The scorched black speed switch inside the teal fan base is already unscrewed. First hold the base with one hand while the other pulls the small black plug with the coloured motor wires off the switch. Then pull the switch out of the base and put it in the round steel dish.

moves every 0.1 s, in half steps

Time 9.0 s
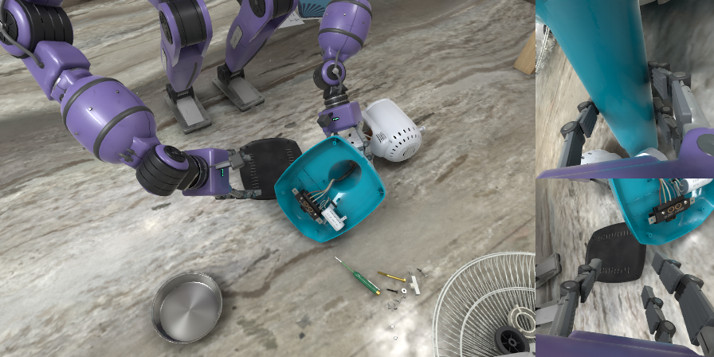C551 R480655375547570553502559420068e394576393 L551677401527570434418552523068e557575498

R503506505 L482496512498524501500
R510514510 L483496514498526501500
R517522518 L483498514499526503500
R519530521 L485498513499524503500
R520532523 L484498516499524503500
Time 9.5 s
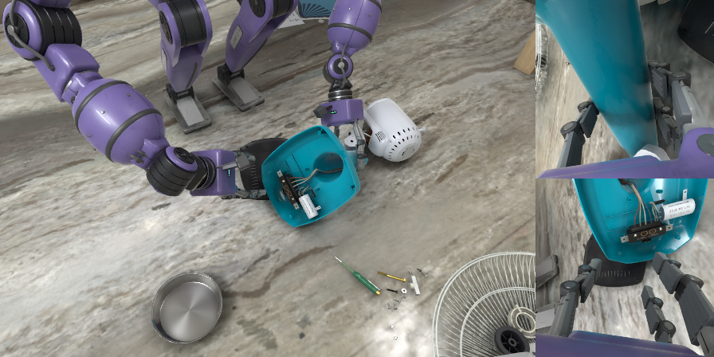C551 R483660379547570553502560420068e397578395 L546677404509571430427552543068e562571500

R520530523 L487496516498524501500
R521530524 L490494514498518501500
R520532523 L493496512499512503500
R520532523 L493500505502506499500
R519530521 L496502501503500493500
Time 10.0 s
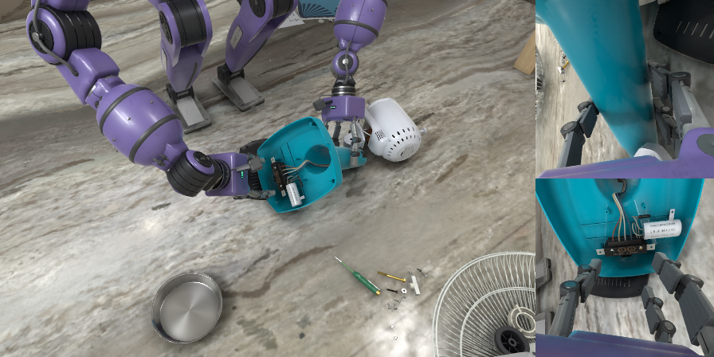C551 R489669385547570553502560420068e404582398 L544677407498571430435553555069e565569501

R517524518 L497502499
R512516514
R506508505
hold
hold
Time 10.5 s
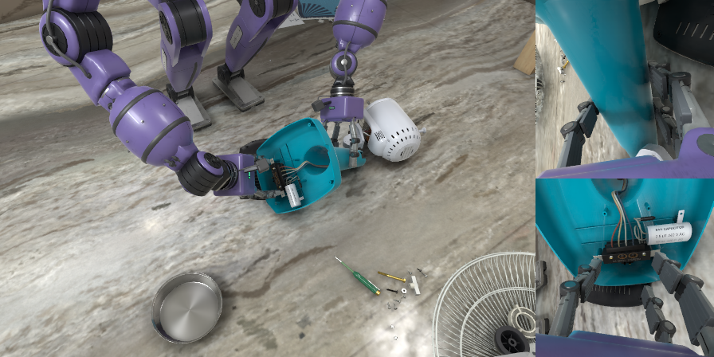C551 R492673388547570553502559420068e407583399 L543677406498571430435553555068e565569501

hold
R502502503
R506504505499500503500
R511506509
R515508511499500503500
R513512513499500503500
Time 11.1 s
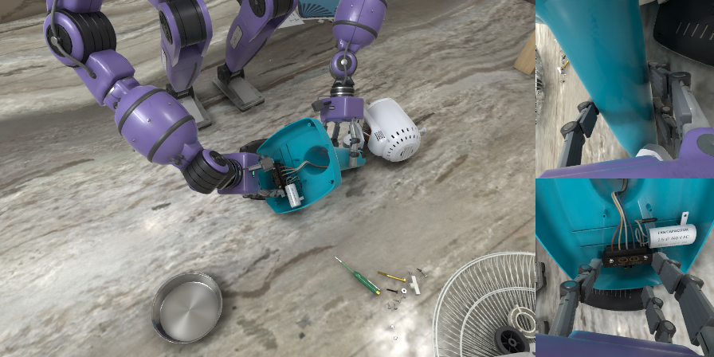C551 R494674390546571553501559419068e409584400 L543677406498571430435553555068e565569501

R513510508
R512504504
R513498501
R513496498
R513494498
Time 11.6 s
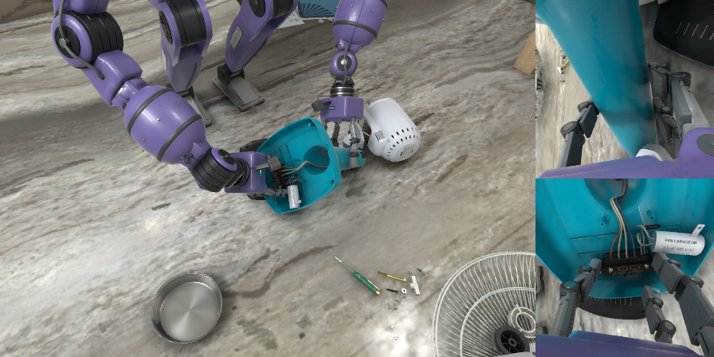C551 R497675391546572553500559419068e412584400 L543677406499571430435553555068e565569501

R512496499
R510498500
R508502502
R507506503
R505506504
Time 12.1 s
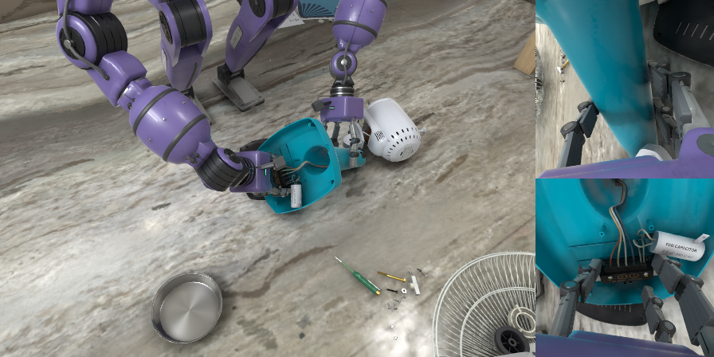C551 R500675391546572553500559419068e414585400 L543677406499571430435553554068e565569501

R505506504
hold
hold
hold
R501500502
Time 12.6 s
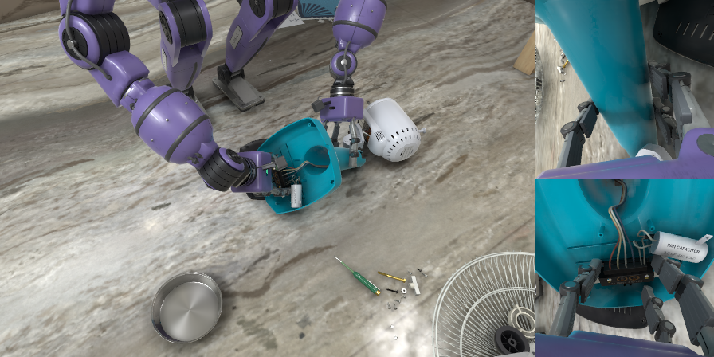C551 R500676392546572553500559419068e415585400 L543677406499571430435553554068e565569501

R502500503500500500479
hold
hold
hold
hold
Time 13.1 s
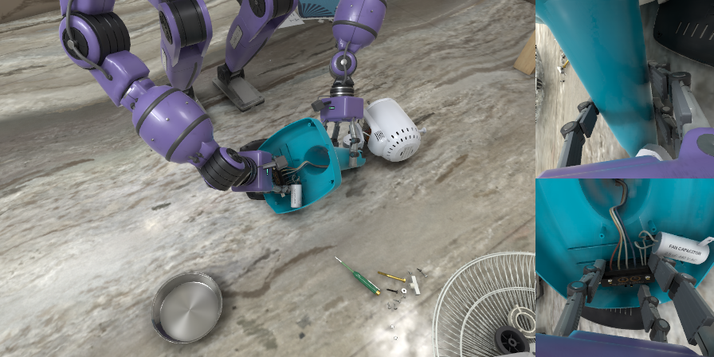C551 R501676392546572553500559419057e415585400 L543677407499571430435553554068e565569501

hold
R500500500500498500500
R499500498503496501500
R498500497506492498500
R497498495508490497500
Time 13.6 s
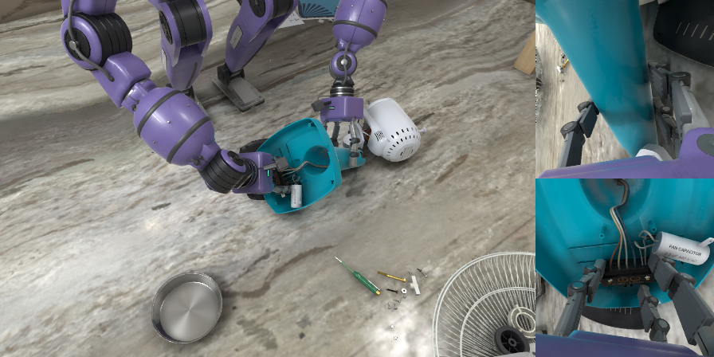C551 R501676392545570555502561421056e417585399 L543677407499571430434552554068e565569500

R497498495509490499500
R496498498501498502500
R494496499491508501500
R494496499487512502500
R496494498489512502500
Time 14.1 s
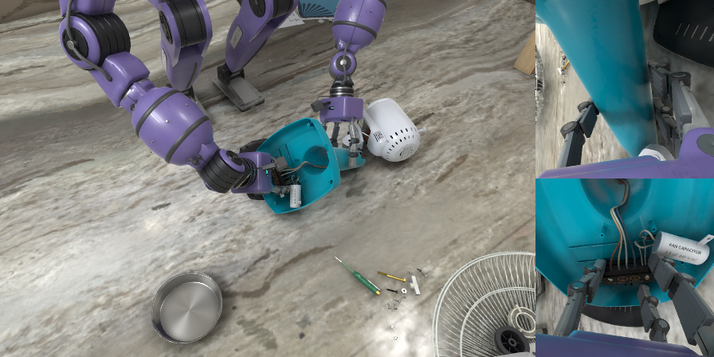C551 R500676392545572553501559419056e415585400 L543677406498571429435553554068e565570501

R497494495500502500500
R494496492512488497500
R496496491518482495500
R496496491517482496500
R494494492
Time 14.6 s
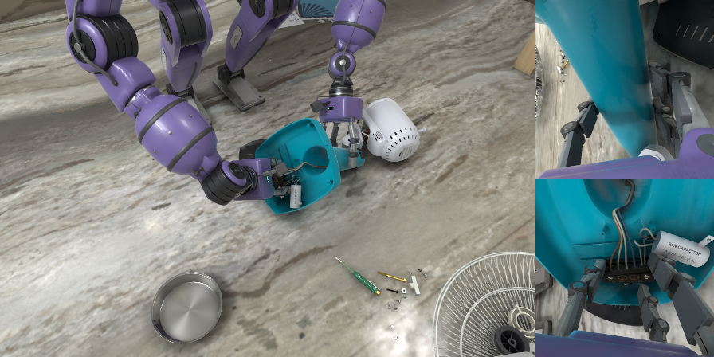C551 R499675391542566563508566425056e422584395 L543677406499571430435553554068e565570500

R494492495 L505500504
R491492494496504501500
R488492493491508501500
R487492492489510502500
R489490495491510501500
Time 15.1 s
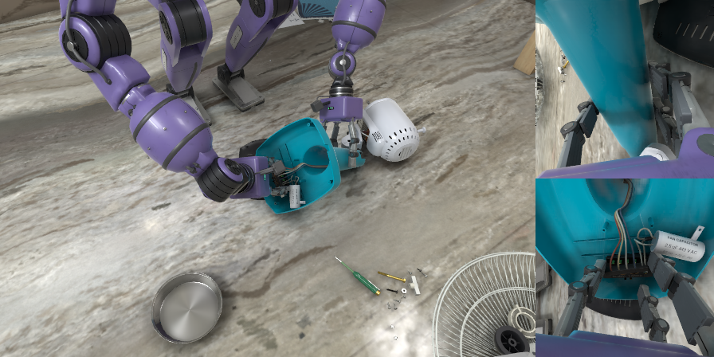C551 R498674389543569558505562422056e416584396 L543677406499571430435553554069e565569501

R494494499496506501500
hold
hold
hold
R500494507497502499500
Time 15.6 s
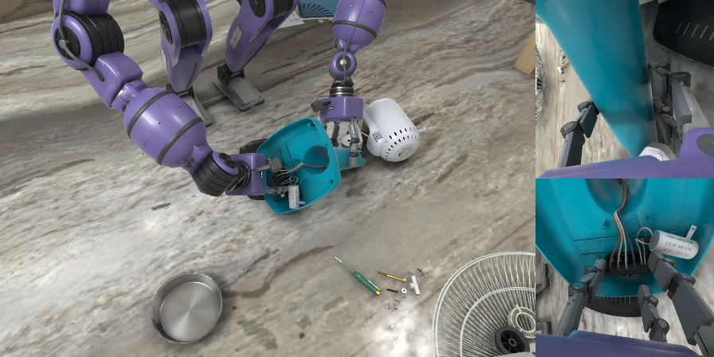C551 R497673389544570556503561421056e413584398 L543677406499571430435553554068e565569501

R499484513494506502500
R496480519494508502500
R496478527496506501500
R497482531497504499500
R499488530497504499500e474498518
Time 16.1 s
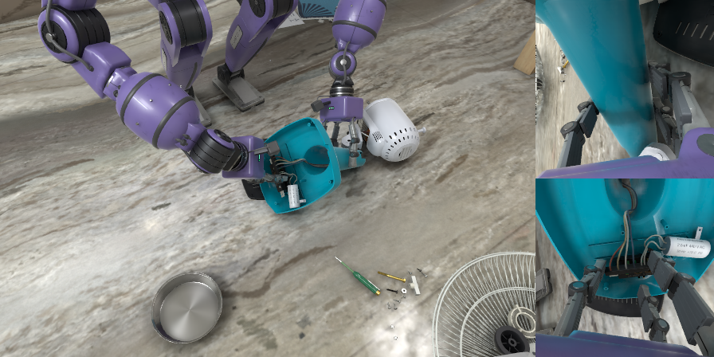C551 R496668395546574549498557418056e404584404 L543677406499571430435553554068e565569501

R501496526
R501500519500500500511
R502500511
hold
hold
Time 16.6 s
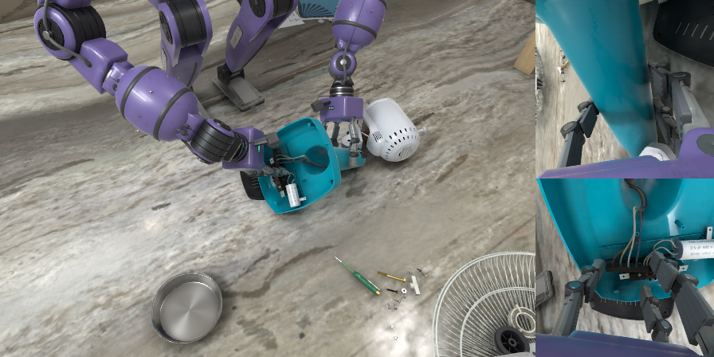C551 R497667399547574548497556417066e402584406 L543677406499571430435553554068e565569501

hold
hold
R499500498
R495494493507508503500
R490486490515514507500
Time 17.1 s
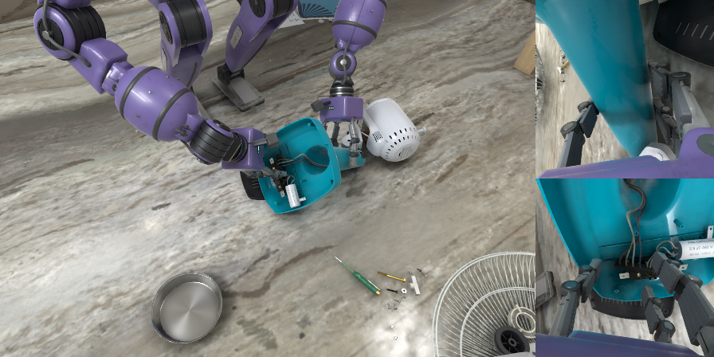C551 R496667399547574549494558419067e402584406 L543677406499571430435553554068e565569501

R489486488517518508500
R490490485519520506460
R491496487522522507500
R494502487523522509500
R498506489522522511500
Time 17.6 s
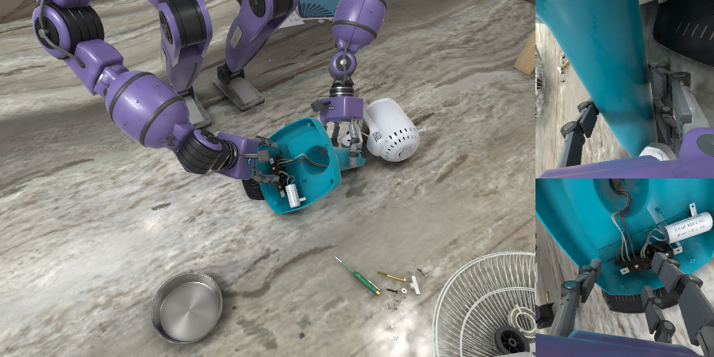C551 R493665395552567553475571434067e402583406 L543677406499571430435553554068e565569501

R499510488523524513500
R498514489525526512500
R497516488524526510500
R499516488524526510500
R500516490524526510500
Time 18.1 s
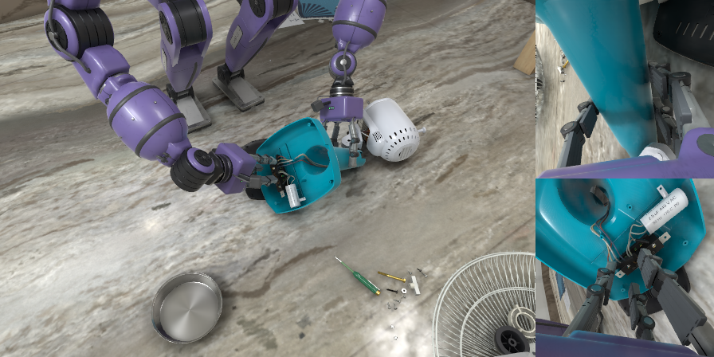C551 R493669392558560555453580462027e406585406 L543677406499571430435553554068e565569501

R500518490524524510500
R499518488524524510500
R499516488524526510500
R499516488522526511500
R500514490518520509500
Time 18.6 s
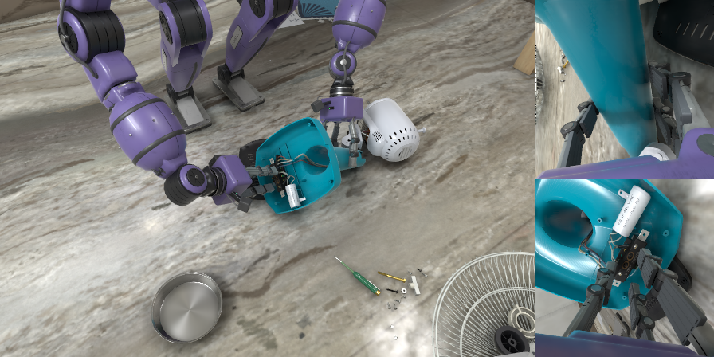C551 R493673389565554553440579494027e412586406 L543677406499571430435553554068e565569501

R502510489515516507500e539512525
R502510492515516507500e563518549
R499512498515514507500e568514546
R498512497512512507500e561508529
R499508498509508506500e542502515
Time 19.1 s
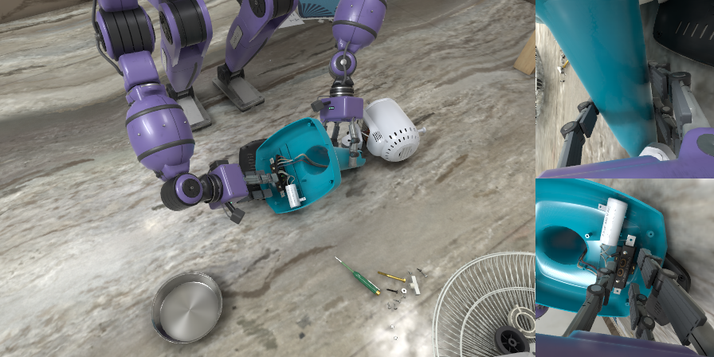C551 R493676387570550551436575514027e426589414 L543677406499571430435553554068e565569501

hold
hold
R500500500
hold
R505504504
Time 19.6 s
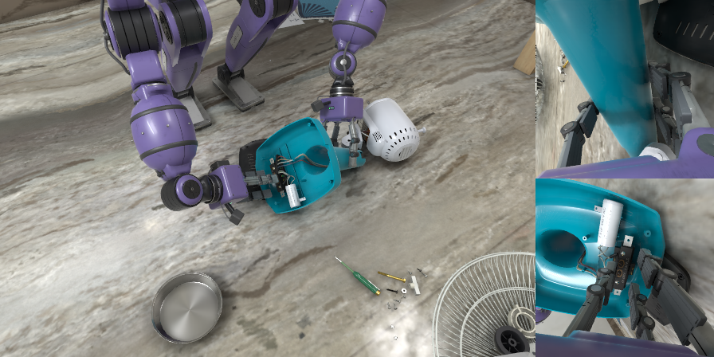C551 R493677387570551551435574516027e428589415 L543677406499571430435553554068e565569501

R512510511497500499500
R515510511
R511508509
R511506505
R509506506
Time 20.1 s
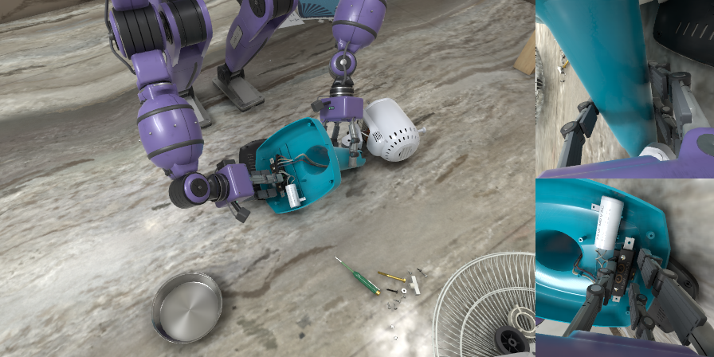C551 R497679389570551550435574515027e430589415 L543677406499571430435553554068e565569501

R506506505
R505504504
hold
R501500502500500500483
hold
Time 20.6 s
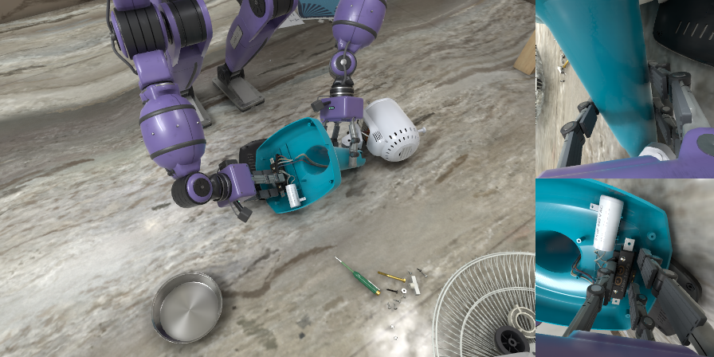C551 R497680390570551550435574515027e431589415 L543677407499571430435553554068e565569501

hold
hold
hold
hold
R499506503
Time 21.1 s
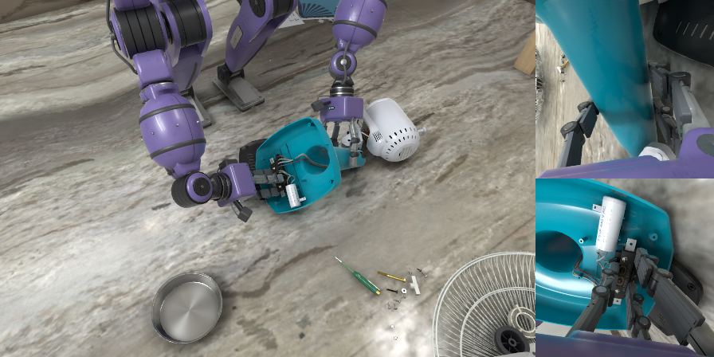C551 R498679390570551550435574515018e431589415 L543677407499571430435553554068e565569501

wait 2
R496504501 L501502502
R493500497 L502502503
R488496493
R484492491 L505502504
R481488486
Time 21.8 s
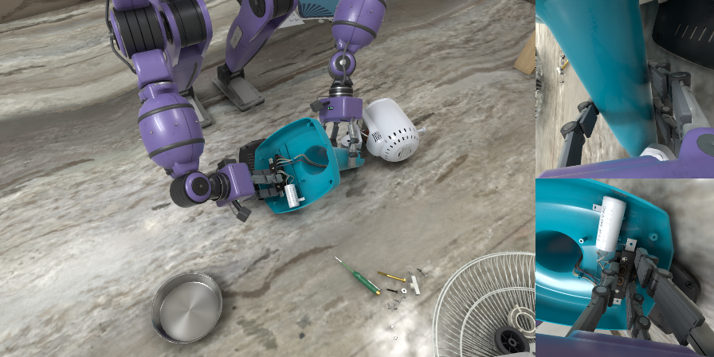C551 R496679390570551550435574515018e430589416 L543677406499571430435553554069e565570500

R482486484 L509504506
R488488489 L505504504
R487488492e497500507
R487488492e503502508
R487490492e502500506 L502504503
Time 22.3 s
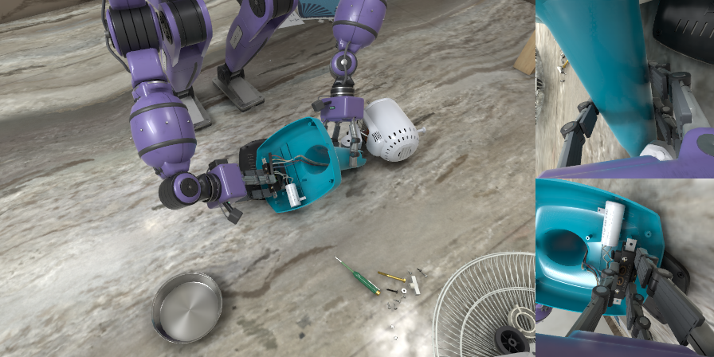C551 R492675386570551550435574515018e428589417 L544677407499571430435553555069e565569501

R478488486e497500502 L501502502
R472486483e490500500
R469488483e486498497 L498500501
R470490484
R475492488 L497500499
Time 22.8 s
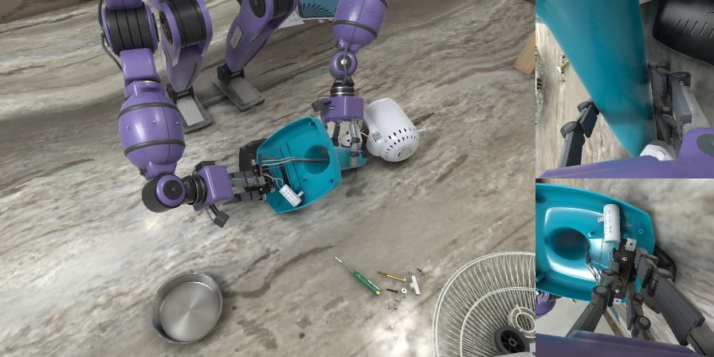C551 R485672382570551550435574516018e426589417 L544677407499571430435553555068e565569501

R483496492
R489498495
L503500501
hold
hold
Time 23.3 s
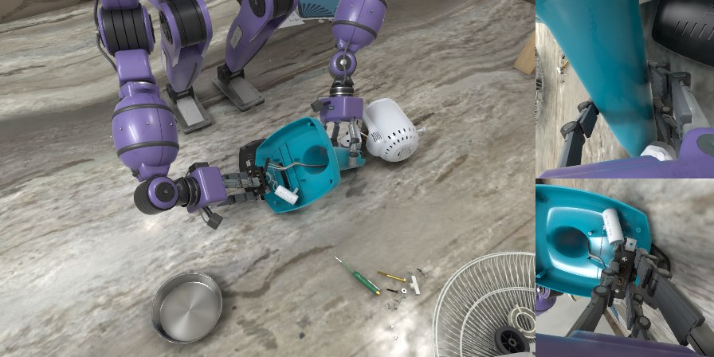C551 R482671381570551550435574515018e425589416 L543677407499571430435553555068e565569500

hold
hold
hold
hold
hold
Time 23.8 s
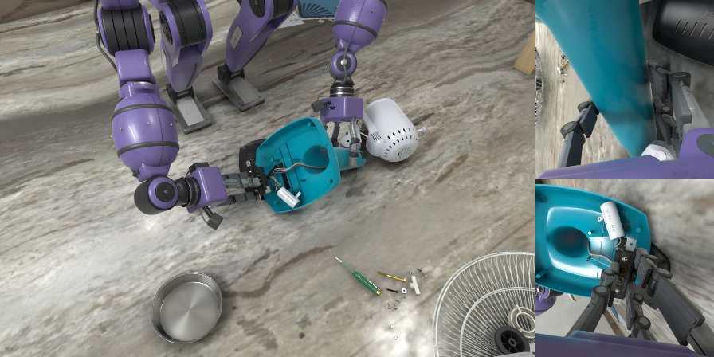C551 R482671381570551550435574515018e425589416 L543677407499571430435553555068e565569500

hold
hold
hold
hold
hold
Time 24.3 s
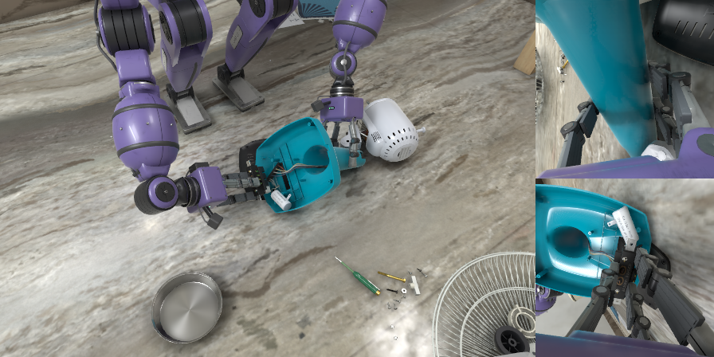C551 R482671381570551550435574515018e425589416 L543677407499571430435553555068e565569500

hold
hold
R503494486495504496500
R504488471490510492500
R503484454484516491500
